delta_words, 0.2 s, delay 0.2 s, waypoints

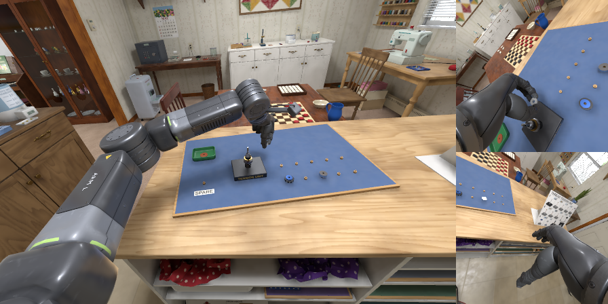R 410 193 66, 0 100 0, 52 0 86, 96, tips 15 -12 123, 21 106 124, 4 106 125, -13 107 122, -28 104 102. L 102 358 522, 0 100 0, -41 0 -91, 10, tips 15 -34 124, 24 -59 125, 6 -60 125, -10 -41 57, -21 -41 52. Base. Head 31 29. Camera 493, -5 60 80, 100 8 0

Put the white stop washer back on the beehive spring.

R right 0 tipaway 0 L left 55 up 15 near 5 tipaway 0 close 10t501491497i499505498m500504498r500500500l500500500 B501500500 E497499
